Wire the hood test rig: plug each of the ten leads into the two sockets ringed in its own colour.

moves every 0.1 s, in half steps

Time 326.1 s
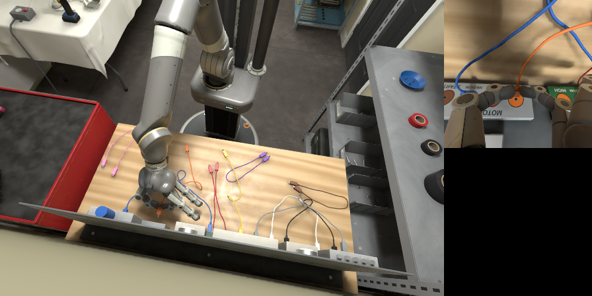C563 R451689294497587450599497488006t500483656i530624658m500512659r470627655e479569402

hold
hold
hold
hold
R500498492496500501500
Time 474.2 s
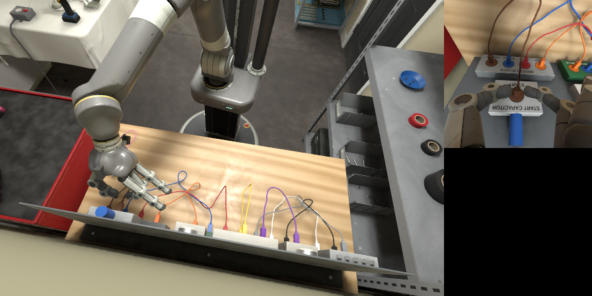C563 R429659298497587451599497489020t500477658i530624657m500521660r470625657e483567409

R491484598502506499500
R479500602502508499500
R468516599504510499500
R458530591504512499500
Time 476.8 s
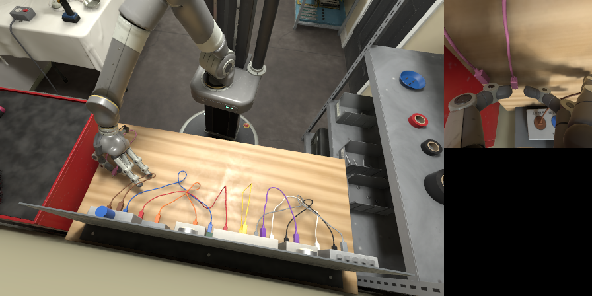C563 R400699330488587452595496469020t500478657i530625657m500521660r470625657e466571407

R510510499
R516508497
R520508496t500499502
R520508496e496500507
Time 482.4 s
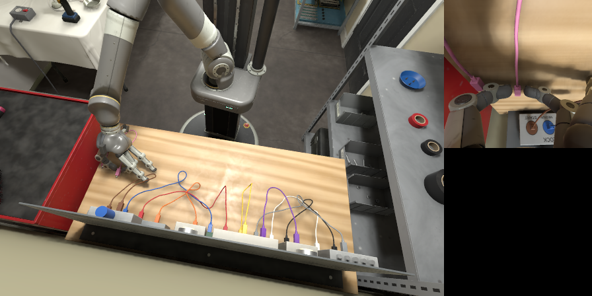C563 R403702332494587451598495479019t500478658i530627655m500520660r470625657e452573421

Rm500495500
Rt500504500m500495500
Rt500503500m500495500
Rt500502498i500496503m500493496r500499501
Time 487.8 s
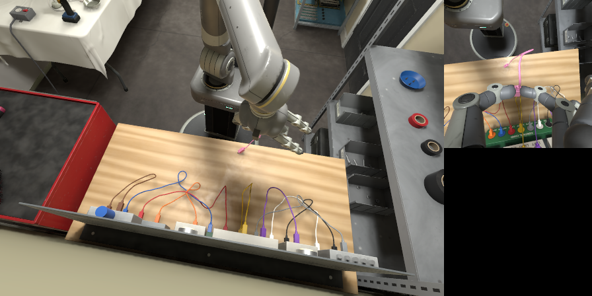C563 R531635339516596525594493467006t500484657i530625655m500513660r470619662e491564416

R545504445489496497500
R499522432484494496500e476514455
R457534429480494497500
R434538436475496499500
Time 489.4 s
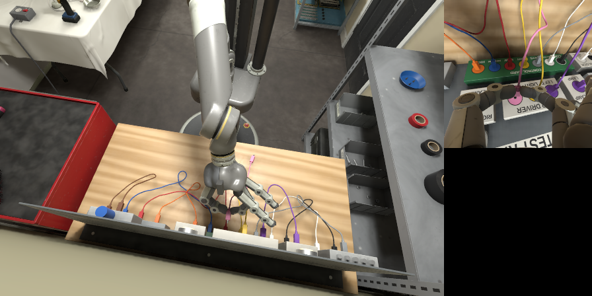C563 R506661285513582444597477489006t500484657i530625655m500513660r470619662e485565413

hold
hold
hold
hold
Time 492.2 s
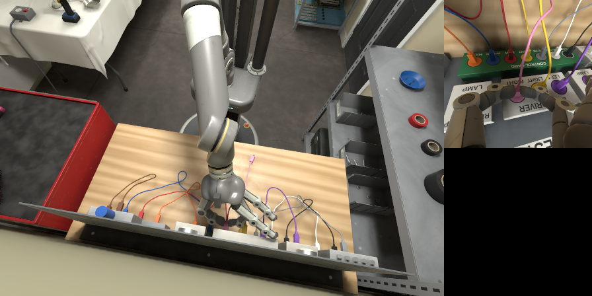C563 R505662277512581443597478488006t500484657i530625655m500513660r470628654e482567406

R499500504
R499500504
hold
hold
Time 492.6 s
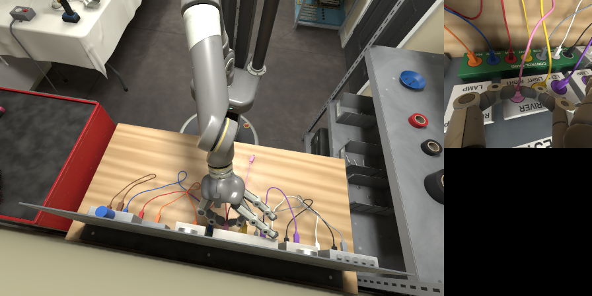C563 R505662277512581443597478489006t500484657i530625655m500513660r470628654e483567407

hold
hold
hold
hold
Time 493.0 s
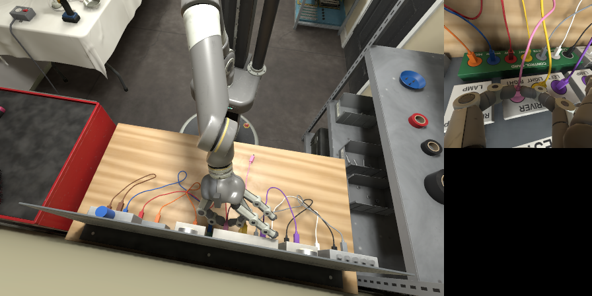C563 R505662277512582443597478489006t500484657i530625655m500513660r470628654e483567407

hold
hold
hold
hold
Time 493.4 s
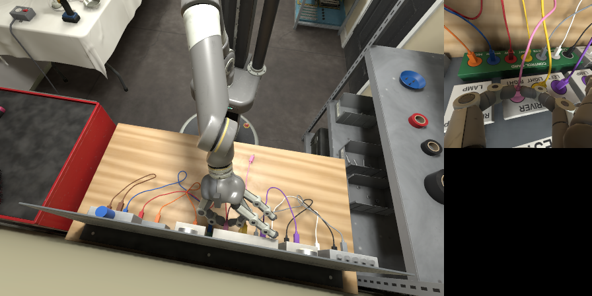C563 R505662277512582443597478489006t500484657i530625655m500513660r470628654e483567407

hold
hold
hold
hold
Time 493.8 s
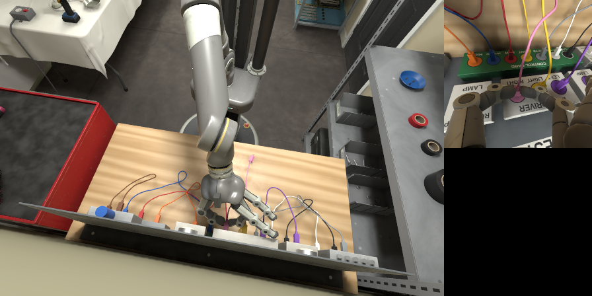C563 R505662277512582443597478489006t500484657i530625655m500513660r470628654e483567407

hold
hold
hold
hold
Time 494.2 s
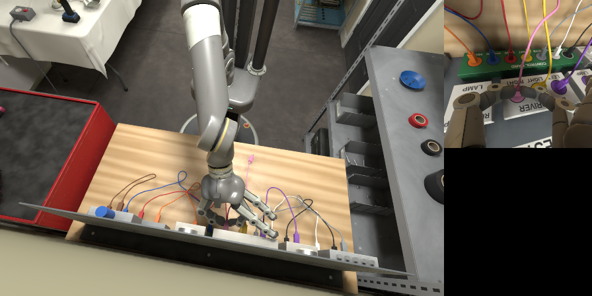C563 R505662277512582443597478489006t500484657i530625655m500513660r470628654e483567407

Rt500515491m500474484r500499501
Rt500505498m500491496r500500501
Rt500499500m500500501
Rt500498500m500502500r500502498
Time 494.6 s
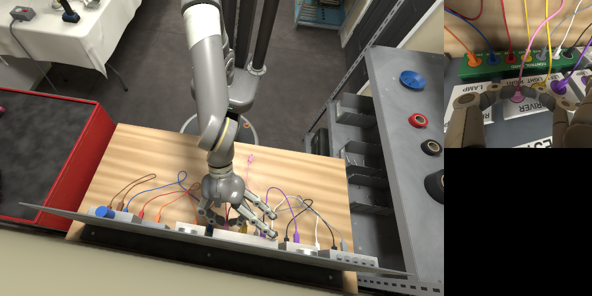C563 R505662278512582443597478489009t500483658i530625655m500515661r470626655e483567407

Rt500496499m500502499r500502498
Rt500496499m500504499
Rt500494500i500500501m500505499r500499500
Rt500497501m500505500r500498501
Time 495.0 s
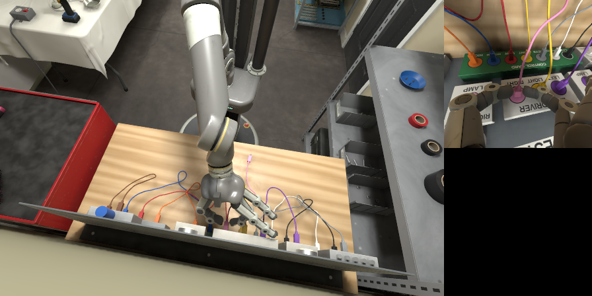C563 R505662278512582444597478488018t500478657i530627655m500519660r470626656e483567407

Ri500499502m500503500r500498501
Rm500501500r500503498
Rr500505495
Rr500503497
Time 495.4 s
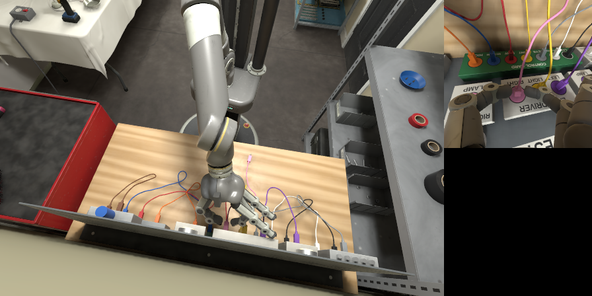C563 R505662278512582443597478488020t500477658i530624658m500521660r470625657e483567407

hold
hold
R506486521501498502500
R517470543499494504500
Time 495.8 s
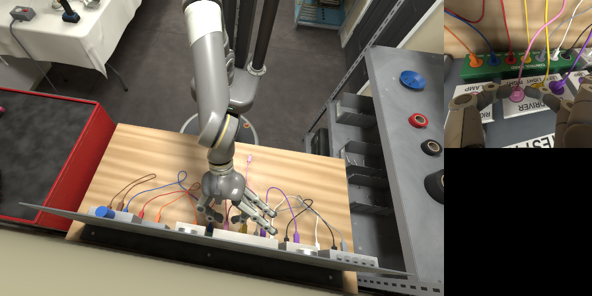C563 R506660281512582444597479490020t500477658i530624658m500521660r470625656e483566409

R541458557494492514500
R564460554490490524500
R579474535488490524500
R575490516489492518500
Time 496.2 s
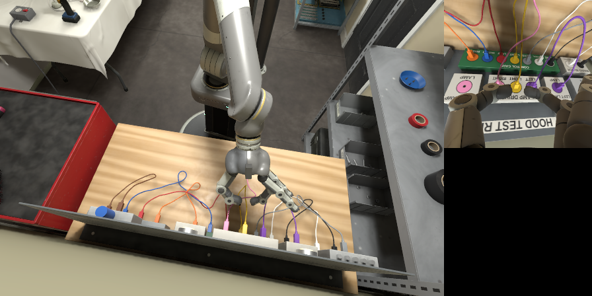C563 R520653291504578438600493498020t500477658i530624658m500521660r470625656e494563422

R560504508485492515500
R551510512481494514500
R542514523482492511500
R526518526484490511500
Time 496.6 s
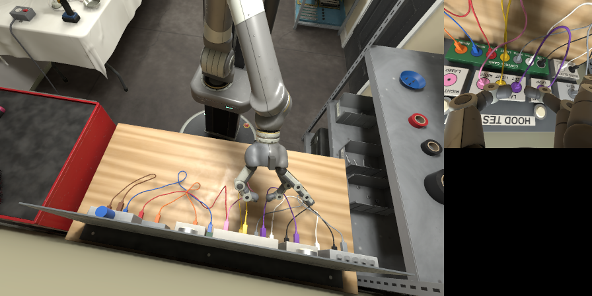C563 R530655294500570429600503504020t500477658i530624658m500521660r470625656e498562425

R517522529484486509500
R515524531488480508500
R512524534492478507500
R507528540496474509500
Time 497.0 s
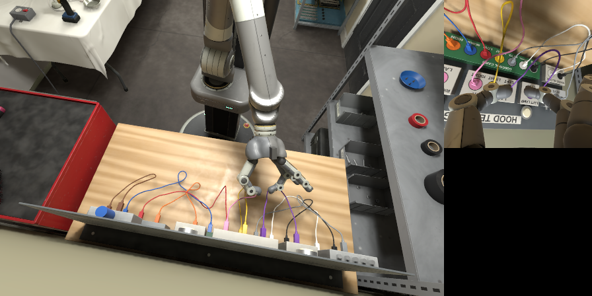C563 R533660301508564424598510519020t500477658i530624658m500521660r470625656e500562431

R504536549503464516500
R502536549503458518500
R500528537502458514500e496500516
R498524530503460512500e488500503
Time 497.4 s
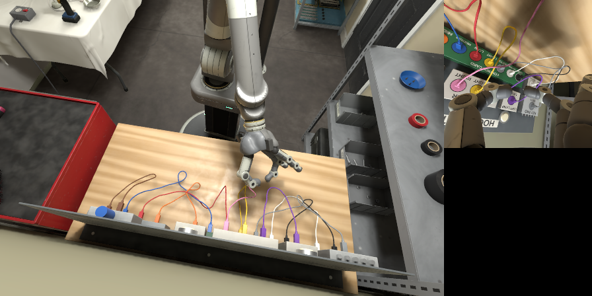C563 R534667311523567429585521548020t500477658i530624658m500521660r470625656e501562437

R498524528505458511500
R497526532508450512500
R495526535508444512500
R493526533510442514500
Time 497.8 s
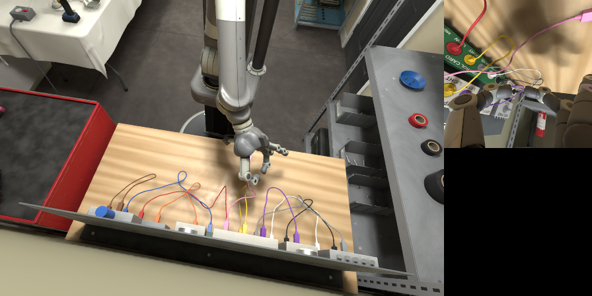C563 R534673319541573446558525577020t500477658i530624658m500521660r470625656e499562435

R495526533513442515500
R496524530513442515500
R495522526513442515500
R497522524513442517500
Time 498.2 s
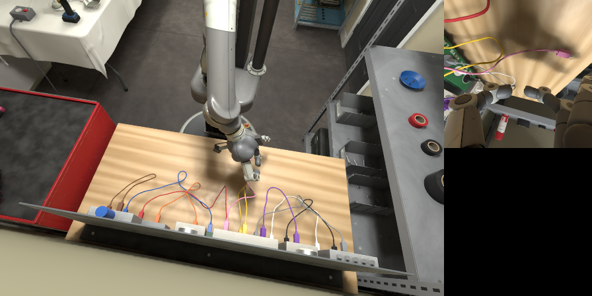C563 R533678326549583474515522596020t500477658i530624658m500521660r470625656e495562426

R498522523511442518500
R498520523509442516500
R498520523509442516500
R498522523511442516500
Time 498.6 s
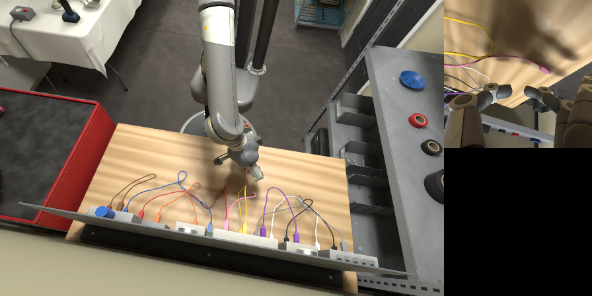C563 R532683333543590501469514594020t500477658i530624658m500521660r470625656e492564414

R499524525510442514500
R500526527510440512500
R499526525512442511500
R498526523512446511500
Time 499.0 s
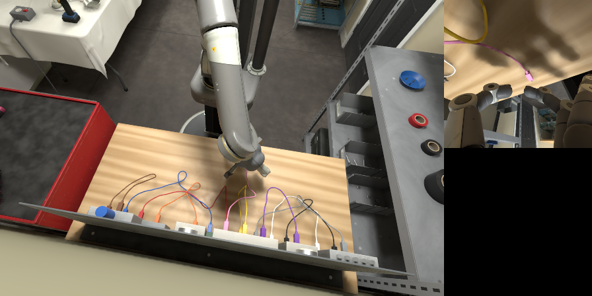C563 R531689339529592526430502571020t500477658i530624658m500521660r470625656e491569401

R500526521509450508500
R499522517507456504500
R499518511509466502500
R499514504508476498500
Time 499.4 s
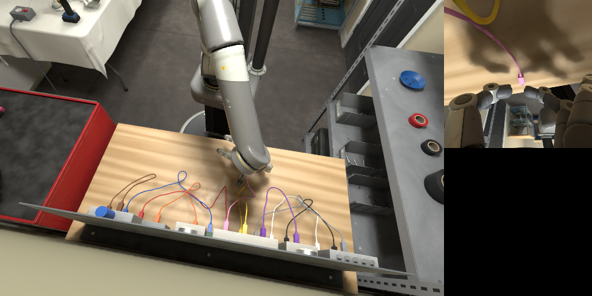C563 R531694342516591539412496547020t500477658i530624658m500521660r470625656e491573392

R500508500505484496500
hold
hold
R502500501
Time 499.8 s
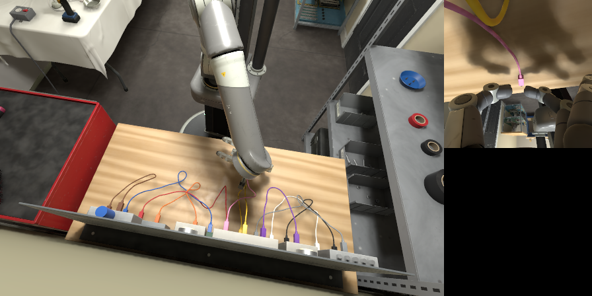C563 R531694342516590541409497542020t500477658i530624658m500521660r470625656e491574389

hold
R500500500
hold
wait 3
R499506502502492499500
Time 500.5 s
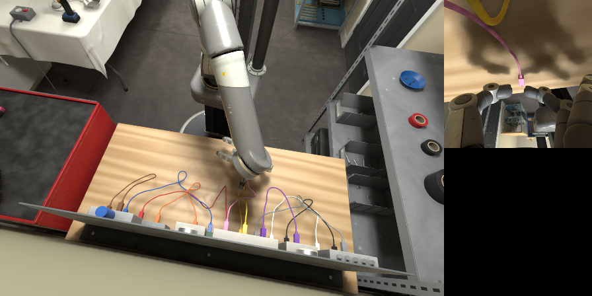C563 R531694342515590541409497541020t500477658i530624658m500521660r470625656e491574389

R497514503504486499500
R495524504506480498500e491520469
R493528506508478498500
R493526506506484498500
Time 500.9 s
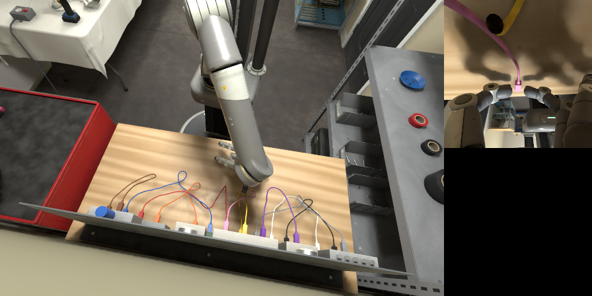C563 R529700344510587547404496527020t500477658i530624658m500521660r470625656e490578383

R498520507502490501500
R499514504
R500510500500500500500i500498501e510502497
R500506500i500498501
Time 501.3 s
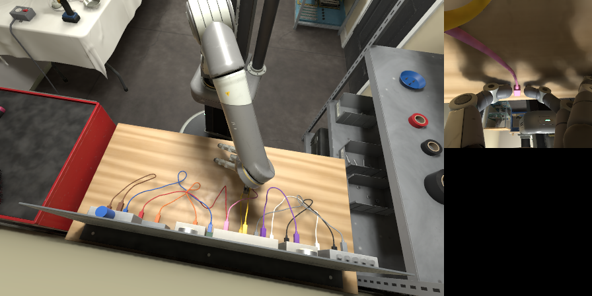C563 R529702344507587548403495525020t500477658i530625657m500521660r470625656e491580381

hold
Ri500496503
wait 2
Ri500497502
Ri500503496
Ri500503496
Ri500503496
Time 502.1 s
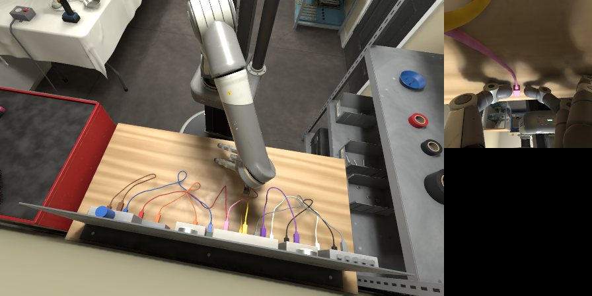C563 R529702344506587548403494524020t500477658i530624658m500521660r470625656e492580381

Ri500503496
Ri500498500
Rt500504500i500502498m500496500
Ri500501499m500495500
Rt500504500m500495500
Rt500504500m500495500
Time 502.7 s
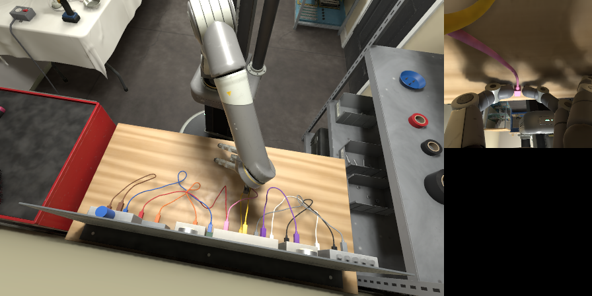C563 R529702344507587548403494525013t500481658i530624657m500517660r470625656e492580381

Rm500495500
Rt500498500m500499500
Rt500506496i500498501m500487493r500496503
Rt500514491i500495504m500475483r500493506
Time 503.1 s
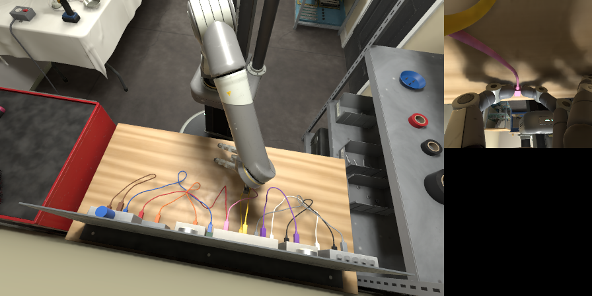C563 R529702344507587548403494525009t500481658i530624657m500514660r470624657e492580381

Rt500521486i500491507m500468475r500493506
Ri500489509m500470477r500492506
Rt500522487i500488510m500469477r500492506
Rt500521487i500488509r500492506
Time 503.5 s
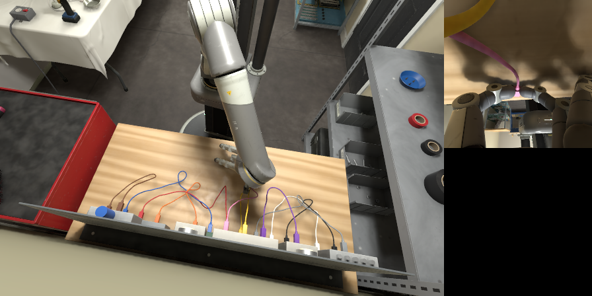C563 R529702344506588548403493524006t500483657i530621660m500513659r470615664e492580381

Ri500488509r500492505
Ri500504496m500468476r500508494
Rr500516488
Ri500501500r500515489
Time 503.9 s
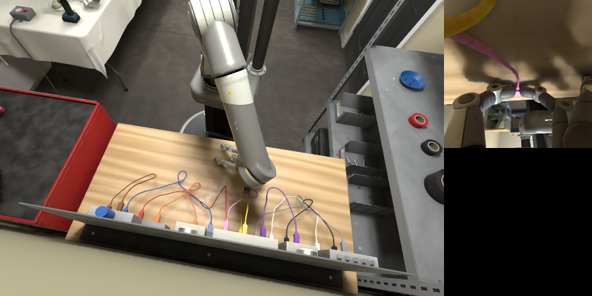C563 R529702344506587548403493525006t500484657i530624658m500513659r470618663e492580381

Ri500493506r500509493
Ri500493507
Ri500490509
Ri500489509
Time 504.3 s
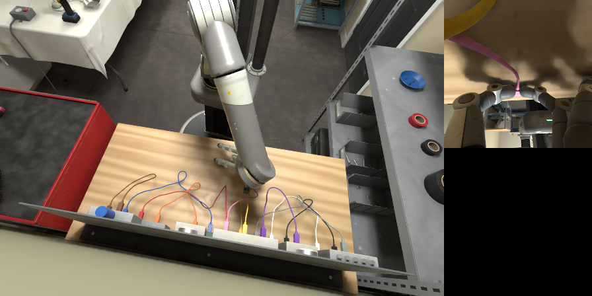C563 R529702344506587548403494524006t500484657i530623658m500513659r470624657e492580381

hold
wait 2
R502478499
R502450499498504494500
R497426497486514494500i500507494e485456569
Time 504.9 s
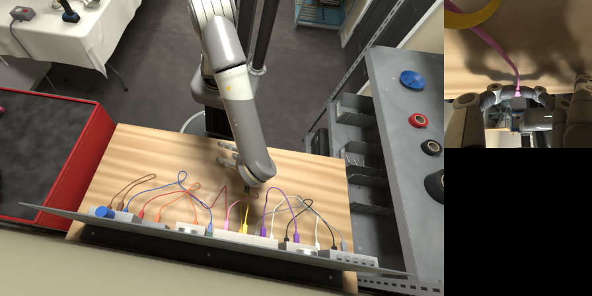C563 R529697344508588547403495526006t500484657i530614666m500513659r470624657e492577384

R496412495473526493500i500510492
R496406493469538492500
R497408488467546493500
R494416481468550489500
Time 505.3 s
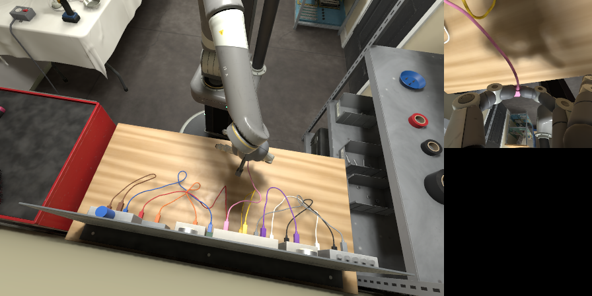C563 R529677341522595521414508550006t500484657i530624658m500513659r470624657e493565411

R494424479471550486500i500501499
R490432474476552482500
R491440467477554479500
R489450463481552476500
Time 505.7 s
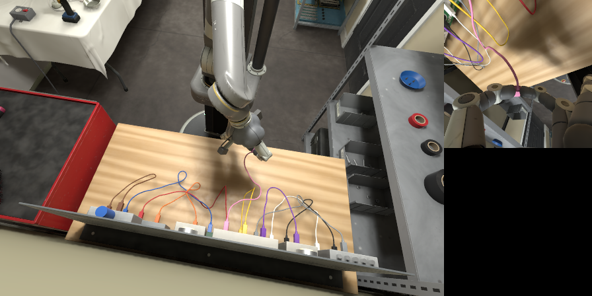C563 R527662335536593490443531576006t500484657i530624657m500513659r470624657e498562434

R488458460486552473500
R488468458489552470500
R488476458493550469500
R488484458496550466500
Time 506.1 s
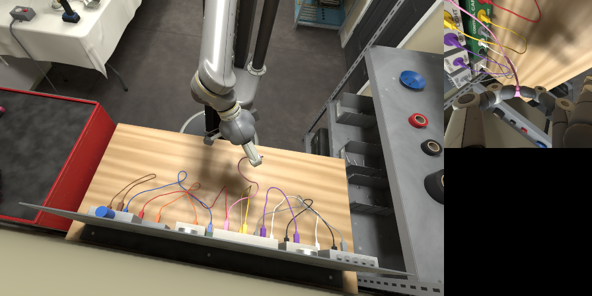C563 R525654325547581466485546588006t500484657i530625657m500513659r470624657e501562441

R486492460498550465500
R487496462500550465500
R488496464503550466500
R488498464505550465500
